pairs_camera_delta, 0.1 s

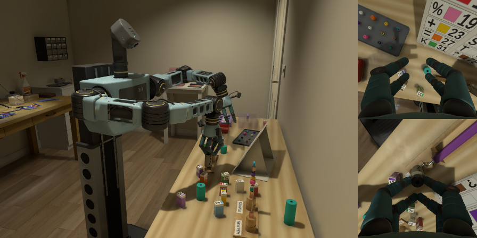R 144 147 1184, 1 96 29, 82 -17 55, 17, tips 19 -16 130, 19 17 131, -19 5 127, -19 -5 127. L 272 4 1401, 35 91 24, -9 29 -95, 33, tips 19 25 131, 19 -25 131, -19 -25 131, -19 25 131. Base. Camera 575, -1 -96 -28

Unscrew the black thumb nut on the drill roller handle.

R: position x=-1 y=+0 z=-1 rotation rx=+0.0 ry=+3.1 rz=+1.0 grip=+1 thumb thumb_x=+0 thumb_y=-2 thumb_z=+0 index index_x=+0 index_y=+2 index_z=+0 middle middle_x=+0 middle_y=+2 middle_z=+0 ring ring_x=+0 ring_y=-2 ring_z=+0 | L: position x=+0 y=+0 z=+0 grip=-1 thumb thumb_x=+0 thumb_y=+0 thumb_z=+0 index index_x=+0 index_y=+0 index_z=+0 middle middle_x=+0 middle_y=+0 middle_z=+0 ring ring_x=+0 ring_y=+0 ring_z=+1 | base forward=+0 left=+0 turn_left=+0.0
